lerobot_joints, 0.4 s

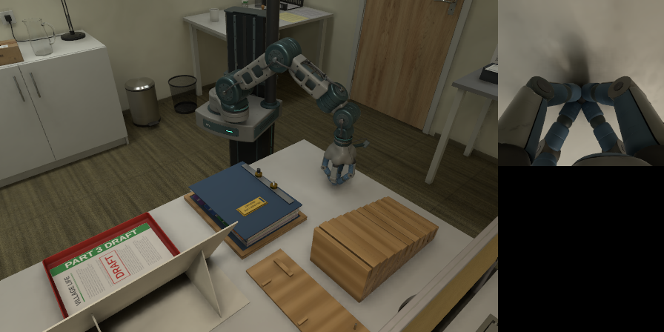R joints -49 -37 44 85 0 51 83, 206 577 774, 0 0 -100, 100 4 0, 7, tips 0 -12 156, 13 0 157, 0 14 157, -13 0 157. Torso joints 509. Base. Camera 1258 832 1597, -69 -41 -59, -51 86 -1
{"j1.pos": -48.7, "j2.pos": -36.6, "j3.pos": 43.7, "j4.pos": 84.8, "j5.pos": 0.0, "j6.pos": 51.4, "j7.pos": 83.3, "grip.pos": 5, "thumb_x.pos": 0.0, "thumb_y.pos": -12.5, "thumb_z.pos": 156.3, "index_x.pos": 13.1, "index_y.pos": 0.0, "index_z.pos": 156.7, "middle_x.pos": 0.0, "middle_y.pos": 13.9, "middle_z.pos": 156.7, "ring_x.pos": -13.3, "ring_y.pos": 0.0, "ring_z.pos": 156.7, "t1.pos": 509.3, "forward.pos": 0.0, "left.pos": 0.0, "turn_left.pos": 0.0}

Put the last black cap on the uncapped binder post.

{"j1.pos": -44.7, "j2.pos": -37.1, "j3.pos": 37.0, "j4.pos": 88.7, "j5.pos": 0.0, "j6.pos": 54.3, "j7.pos": 79.7, "grip.pos": 0, "thumb_x.pos": 0.0, "thumb_y.pos": -2.5, "thumb_z.pos": 151.5, "index_x.pos": -3.0, "index_y.pos": 0.0, "index_z.pos": 147.5, "middle_x.pos": 0.0, "middle_y.pos": -3.0, "middle_z.pos": 147.5, "ring_x.pos": 2.7, "ring_y.pos": 0.0, "ring_z.pos": 147.5, "t1.pos": 509.4, "forward.pos": 0.0, "left.pos": 0.0, "turn_left.pos": 0.0}
